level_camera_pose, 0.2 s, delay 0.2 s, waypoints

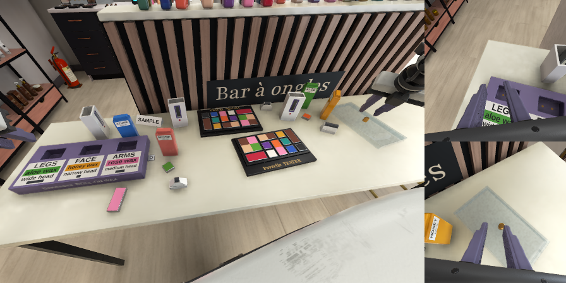R 572 352 469, 30 85 43, 82 0 -57, 32. L -514 314 284, -33 79 52, 85 0 53, 35. Base. Camera 431, 0 75 67, 100 0 0
R643588367530585543582500443032 L371579321467579552585500553035 B500500500

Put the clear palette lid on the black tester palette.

R648590370535583543578500437032 L371578321467579552585500552035
